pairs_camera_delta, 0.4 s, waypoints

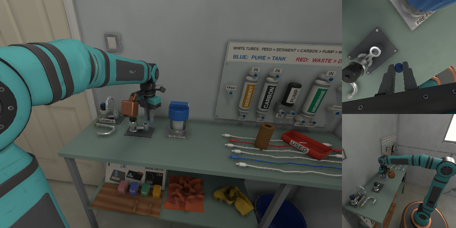R -106 23 764, -2 89 46, 83 27 -49, 17. Camera 501, 3 -88 -47

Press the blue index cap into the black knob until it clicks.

position x=-90 y=-46 z=+42 rotation rx=+0.2 ry=-9.5 rz=-4.4 grip=-17
